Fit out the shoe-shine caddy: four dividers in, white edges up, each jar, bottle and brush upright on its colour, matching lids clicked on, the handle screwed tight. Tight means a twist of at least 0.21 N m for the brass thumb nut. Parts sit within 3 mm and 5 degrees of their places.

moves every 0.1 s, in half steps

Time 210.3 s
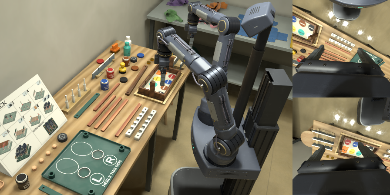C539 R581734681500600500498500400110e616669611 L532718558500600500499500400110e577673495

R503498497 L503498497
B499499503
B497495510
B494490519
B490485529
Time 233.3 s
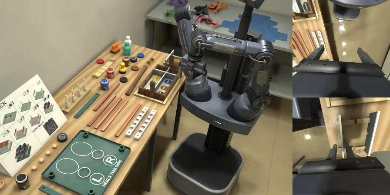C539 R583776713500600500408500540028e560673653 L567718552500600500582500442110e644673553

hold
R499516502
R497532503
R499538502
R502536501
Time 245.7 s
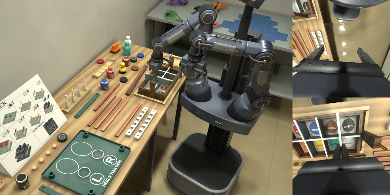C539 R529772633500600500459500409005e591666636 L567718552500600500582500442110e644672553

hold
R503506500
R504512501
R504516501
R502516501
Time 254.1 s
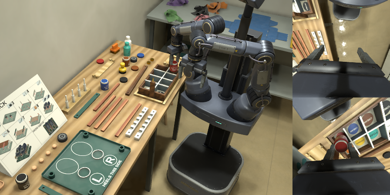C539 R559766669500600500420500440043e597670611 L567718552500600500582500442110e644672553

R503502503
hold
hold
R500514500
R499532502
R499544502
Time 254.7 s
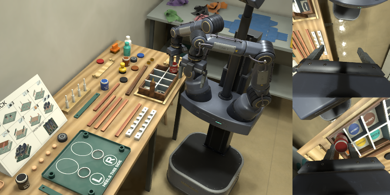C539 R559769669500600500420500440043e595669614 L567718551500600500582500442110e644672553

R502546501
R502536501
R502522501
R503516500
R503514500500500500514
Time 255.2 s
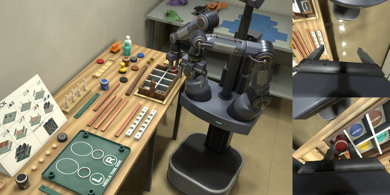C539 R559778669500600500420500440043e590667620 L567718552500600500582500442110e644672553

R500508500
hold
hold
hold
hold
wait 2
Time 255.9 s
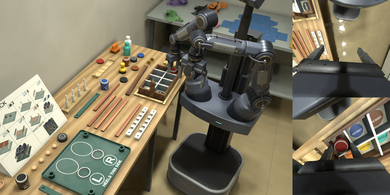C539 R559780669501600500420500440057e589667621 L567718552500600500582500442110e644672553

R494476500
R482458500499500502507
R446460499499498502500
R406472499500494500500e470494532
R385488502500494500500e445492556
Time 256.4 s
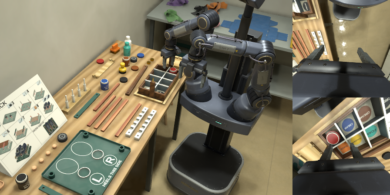C539 R547772669500600500421500438059e589667622 L567718551500600500582500442110e644672553

R376502507500494500500e431496572
R377508521499492502500
R381506535499492502500
R382506547500492503500
R390508556500492503500
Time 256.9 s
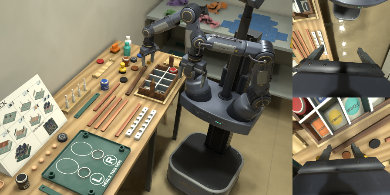C539 R513773676501600500426500433064e568669644 L567718552500600500582500442110e644673553

R396506567500492503500
R401506573502492501500
R403506583502492501500
R414506582502494501500e436556569
R433506569502494501500
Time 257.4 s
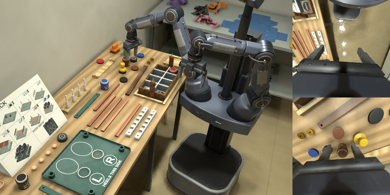C539 R486775695501600500430500428064e549681664 L567718552500600500582500442110e644672553

R453504552
R478500526
hold
hold
hold
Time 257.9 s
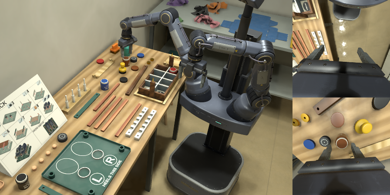C539 R480775702500600500432500427064e544686669 L567718552500600500582500442110e645672553

R500510500
R501520498
R501526498
R501524498499500502460
R501518498499498502460
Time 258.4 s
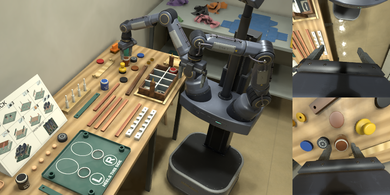C539 R479781702500600500432500427064e542688670 L567718552500600500582500442110e644672553

R503510500500500500460
hold
R502500501500500500460
R502498501500500500490
R502498501500500500490
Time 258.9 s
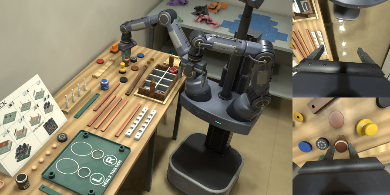C539 R479782702500600500432500427043e542688670 L567718552500600500582500442110e644672553

R503498500500500500490
hold
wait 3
R505478497
R513456488
R538446464
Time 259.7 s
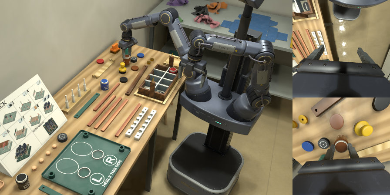C539 R480778701500600500432500427043e544686668 L567718552500600500582500442110e644672553

R565448439
R580458424
R583472418
R584478417
R586478418
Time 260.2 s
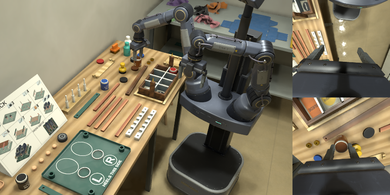C539 R502768679500600500432500427043e562671651 L567718552500600500582500442110e644672553

R589478413
R585480415e580478421
R587478413e586486418
R588478415e591494420
R588478415e600504425
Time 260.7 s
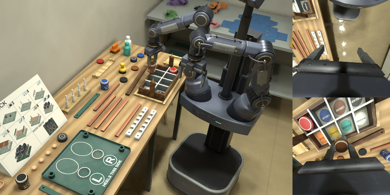C539 R525762656500600500432500427043e585666629 L567718552500600500582500442110e644672553

R587480416e605516429
R583490418e604524439
R580500421e599530448
R557516446
R530528471
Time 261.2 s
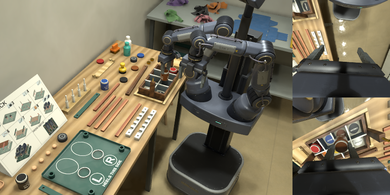C539 R544763637500600500432500427043e611672614 L568718551500600500582500442110e644672553

R512522489
R504508498
hold
hold
hold
R502516501
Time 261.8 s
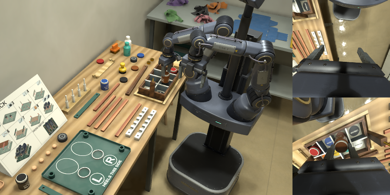C539 R544766636500600500432500427043e611672614 L567718551500600500582500442110e644672553

R504532501
R504544501
R503546500
R503538500
R502524501
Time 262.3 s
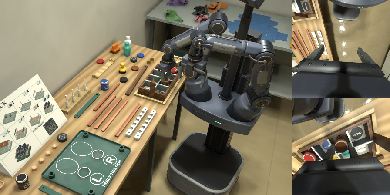C539 R545777636500600500432500427043e603669618 L567718551500600500582500442110e644672553

R502518501
R502516501500500500514
hold
hold
hold
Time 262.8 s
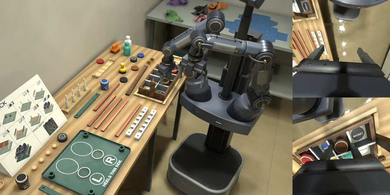C539 R545780636500600500432500427057e600668620 L567718551500600500582500442110e644672553

hold
hold
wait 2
R493476499e514506486
R477456499500498500507e516506485
R439458498500490500500e470492514
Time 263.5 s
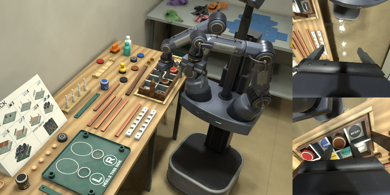C539 R541774636500600500433500426057e602669618 L567718551500600500582500442110e644673553

R400474497500480500500e416480549
R374490498500472500500e383482573
R369502496499468502500
R369506494499468502500
R369504494499468502500
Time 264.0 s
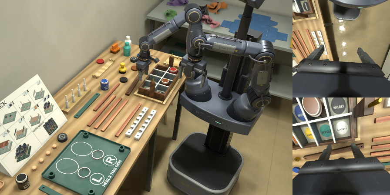C539 R507773634501600500455500411064e573667639 L567718551500600500582500442110e644672553

R368504495500468503500
R368506495500468503500
R366506494500468503500
R366506494500468503500
R366506494502466501500
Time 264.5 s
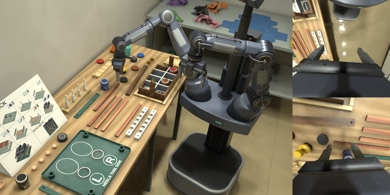C539 R470774633501600499484500401064e539687666 L567718552500600500582500442110e644672553

R376506494502468501500e398596500
R399506495500474503500e421578488
R429502497500482503500e445556482
R464498499502490501500
hold
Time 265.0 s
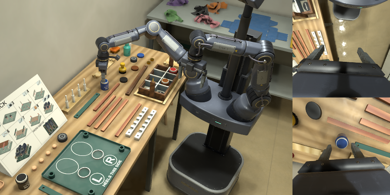C539 R450776632501600500501500400064e521705663 L567718552500600500582500442110e645672553

hold
R503498500
hold
R501508498
R504520498
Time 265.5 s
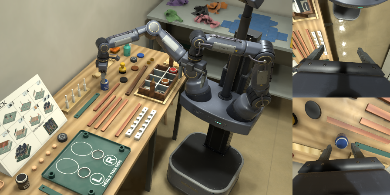C539 R450777632500600500501500400064e521706663 L567718552500600500582500442110e645672553

R504524498
R504522498500500500460
R503516500499500502460
R503510500499500502460
hold
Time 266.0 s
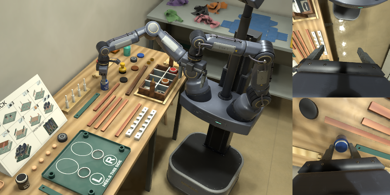C539 R450782632500600500501500400044e520707664 L567718552500600500582500442110e645672553

R503498500500500500460
R503498500500500500490
R503498500500500500490
R503498500500500500490
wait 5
R509474502
R525450505
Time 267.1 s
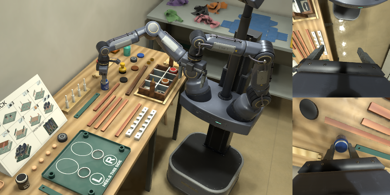C539 R450782632500600500501500400043e521706664 L567718552500600500582500442110e645672553

R563442512500498500500
R602450521500496500500e585420527
R621462527500494500500e605412518
R627474527500494500500e614410492
R622480523500494500500
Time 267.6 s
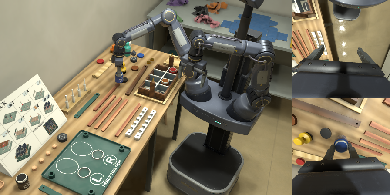C539 R476769637499600500505500400043e545684666 L567718552500600500582500442110e644672553

R615480522500494497500
R610484522500494497500
R607486523500494497500e593444351
R607482523501494498500e588468365
R616478525500494500500
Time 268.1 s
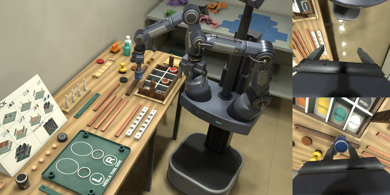C539 R505765643500600500510500401043e572667634 L567718551500600500582500442110e644672553

R627478527500494500500
R631478528500494500500
R634480527500494497500e600520425
R630488526500492497500e590526435
R620500526e578528445
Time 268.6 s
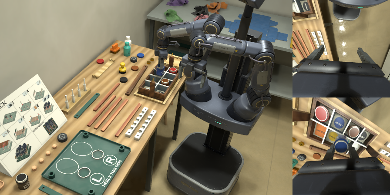C539 R540761650499600500516500401043e600670611 L567718551500600500582500442110e644673553

R585518520501496498500e546518471
R551530511501496498500e518508491
R522522505
R507508504
hold
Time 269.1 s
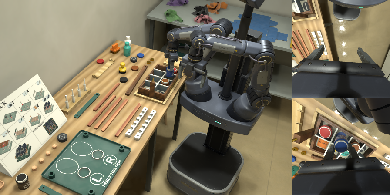C539 R552766652500600500518500402043e606673608 L567718551500600500582500442110e644672553

R502500501
hold
hold
R502502501
R502514501
R500530500
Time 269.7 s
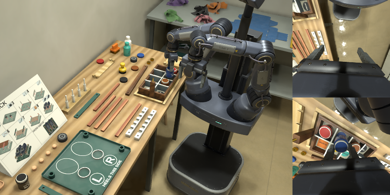C539 R552767653500600500518500402043e605672608 L567718551500600500582500442110e644672553

R500542500
R502546501
R502538501
R502524501e477494512
R502516501
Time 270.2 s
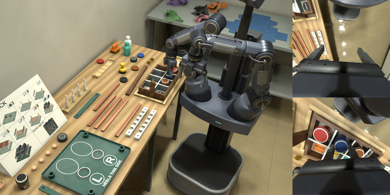C539 R552778653500600500518500402043e598669615 L567718552500600500582500442110e644672553

R503514500500500500514
R502508501
hold
hold
hold
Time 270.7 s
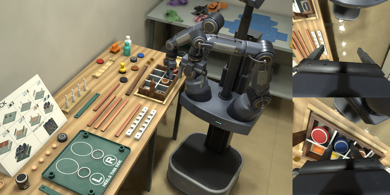C539 R552780653500600500518500402057e597668616 L567718551500600500582500442110e644672553

hold
R495476503
R479454509500502500497
R442456522500510500500
R402470535498520499500e422484549
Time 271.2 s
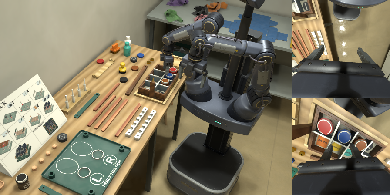C539 R543772656500600500513500401057e596668616 L568718551500600500582500442110e644672553

R380486542498526499500e396486569
R375498546500528503500e399494582
R376502544500528503500
R375502546500528503500
R375502546500528503500
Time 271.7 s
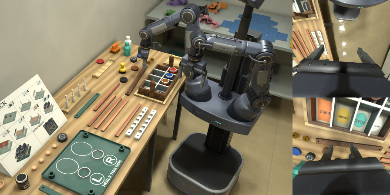C539 R508772668501600500487500401054e569668640 L567718552500600500582500442110e644672553

R376500544500528503500
R376500544500530503500
R382500544502528501500
R402500535502522501500
R432500524502516501500e455542543
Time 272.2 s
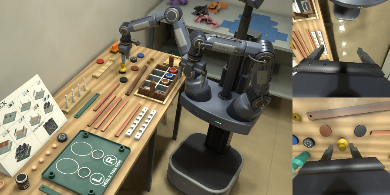C539 R478772679501600500464500407054e549680664 L567718552500600500582500442110e644672553

R466498513
R490500505
hold
R503498500
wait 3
R504496501
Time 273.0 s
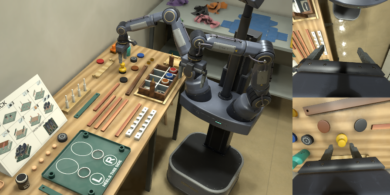C539 R475772680500600500462500407054e546684667 L567718552500600500582500442110e644672553

hold
hold
hold
R501512498
R500528497
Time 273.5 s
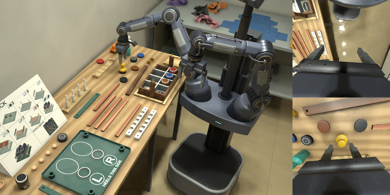C539 R475774679500600500462500407054e546684667 L567718552500600500582500442110e644672553

R500536497
R501532498
R503520500
R503510500499500502460
R502506501499500502460
